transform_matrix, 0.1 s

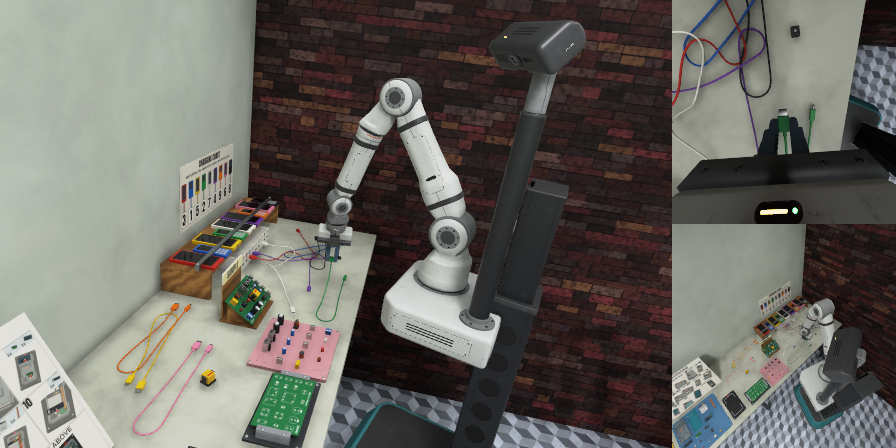R 443 -32 878, 10 -18 -98, -89 -45 -1, 15. Base. Camera -156 1207 1549, 40 -84 -37, -87 -47 12
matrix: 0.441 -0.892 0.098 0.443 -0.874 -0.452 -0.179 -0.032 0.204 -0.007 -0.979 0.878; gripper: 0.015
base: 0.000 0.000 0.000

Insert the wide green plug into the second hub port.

matrix: 0.683 -0.715 0.149 0.480 -0.699 -0.699 -0.150 -0.012 0.211 -0.002 -0.977 0.906; gripper: 0.000
